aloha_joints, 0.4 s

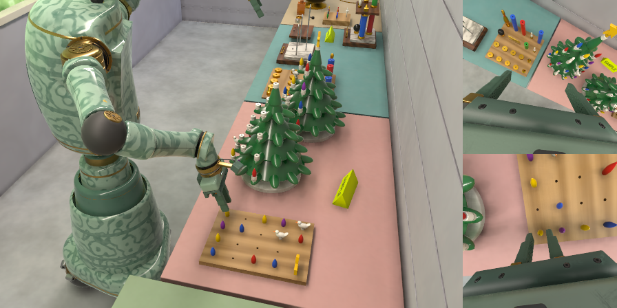R joints 99 76 -122 117 70 -61 86, 436 -394 64, 31 -6 -95, -23 -97 -1, 26. L joints 133 50 -108 95 118 -87 67, 599 278 404, 50 -4 -87, -6 -100 1, 110. Torso joints 288. Base. Camera 399 -1304 901, 5 81 -59, 100 -6 -1
[2.321, 0.869, -1.887, 1.665, 2.058, -1.516, 1.172, 1.00, 1.719, 1.323, -2.135, 2.041, 1.228, -1.070, 1.499, 0.24, 0.288, 0.000, 0.000, 0.000]

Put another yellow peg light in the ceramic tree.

[2.321, 0.869, -1.887, 1.665, 2.058, -1.516, 1.172, 1.00, 1.666, 1.289, -2.140, 2.003, 1.168, -1.017, 1.524, 0.22, 0.288, 0.000, 0.000, 0.000]
